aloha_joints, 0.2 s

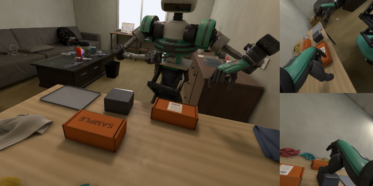R joints 56 32 -85 130 -47 -81 100, 466 43 195, 82 34 -47, 53 -12 84, 44, tips 15 6 125, 15 87 126, 6 44 74, -10 40 66, -22 39 60. L joints 27 63 4 100 100 -96 -55, 443 365 170, -1 0 -100, -31 95 0, 45, tips 15 -6 125, 15 -88 126, 6 -43 74, -10 -40 66, -21 -39 59. Torso joints 214. Base. Camera 1135 327 412, -78 -41 -46, -50 86 8
[0.469, 1.107, 0.068, 1.742, 1.740, -1.680, -0.955, 0.46, 0.015, -0.006, 0.125, 0.015, -0.088, 0.126, 0.006, -0.043, 0.074, -0.010, -0.040, 0.066, -0.021, -0.039, 0.059, 0.971, 0.564, -1.488, 2.261, -0.820, -1.405, 1.742, 0.46, 0.015, 0.006, 0.125, 0.015, 0.087, 0.126, 0.006, 0.044, 0.074, -0.010, 0.040, 0.066, -0.022, 0.039, 0.060, 0.214, 0.000, 0.000, 0.000]

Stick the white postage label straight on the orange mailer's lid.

done
